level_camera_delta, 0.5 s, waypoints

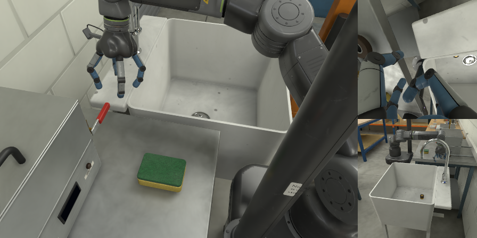R -158 476 553, -9 97 -22, 95 15 28, 81, tips 0 -49 147, -21 0 95, 0 48 147, -51 0 147. Camera 1414, 2 75 67, 100 -2 0

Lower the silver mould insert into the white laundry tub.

R404490398489548485501t500500500i500500501m500499500r500500500
